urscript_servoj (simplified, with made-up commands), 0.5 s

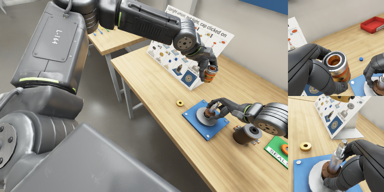R joints 95 46 -116 113 64 -26 66, 488 -58 66, -18 38 -91, 91 42 0, 36, tips 13 14 104, 20 63 106, 5 63 105, -8 34 49, -18 33 45. L joints 113 35 -118 101 96 -30 51, 548 23 182, -17 -39 -91, -92 39 0, 35, tips 12 -15 104, 20 -62 105, 4 -62 105, -9 -36 47, -18 -35 43. Torso joints 717. Base. Camera 117 40 528, 50 32 -80, 54 -84 0
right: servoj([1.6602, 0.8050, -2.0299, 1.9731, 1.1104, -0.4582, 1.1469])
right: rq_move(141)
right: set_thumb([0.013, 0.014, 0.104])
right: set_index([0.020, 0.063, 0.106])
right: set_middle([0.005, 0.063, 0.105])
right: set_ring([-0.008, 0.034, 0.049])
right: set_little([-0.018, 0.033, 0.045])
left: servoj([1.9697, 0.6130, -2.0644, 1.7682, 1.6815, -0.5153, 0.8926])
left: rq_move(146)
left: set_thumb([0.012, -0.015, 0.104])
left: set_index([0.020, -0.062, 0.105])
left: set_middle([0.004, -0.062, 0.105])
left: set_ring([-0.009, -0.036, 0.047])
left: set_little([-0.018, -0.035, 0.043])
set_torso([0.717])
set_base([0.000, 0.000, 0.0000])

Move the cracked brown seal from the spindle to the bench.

right: servoj([1.8901, 0.8334, -2.0175, 2.0357, 1.4187, -0.5536, 1.0158])
right: rq_move(187)
right: set_thumb([0.013, 0.023, 0.103])
right: set_index([0.020, 0.059, 0.105])
right: set_middle([0.005, 0.057, 0.104])
right: set_ring([-0.009, 0.034, 0.048])
right: set_little([-0.018, 0.034, 0.043])
left: servoj([1.9716, 0.6137, -2.0632, 1.7685, 1.6842, -0.5174, 0.8911])
left: rq_move(193)
left: set_thumb([0.014, -0.035, 0.099])
left: set_index([0.019, -0.052, 0.103])
left: set_middle([0.004, -0.052, 0.102])
set_base([0.000, 0.000, 0.0005])
